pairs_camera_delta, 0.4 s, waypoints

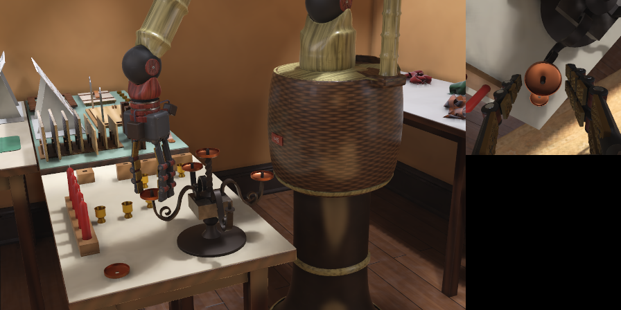R -183 74 1219, 3 95 32, 85 14 -50, 66. Base. Camera 1378, -3 -95 -32

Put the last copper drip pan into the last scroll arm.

position x=-6 y=-28 z=-17 rotation rx=+0.0 ry=-2.4 rz=-0.8 grip=+9
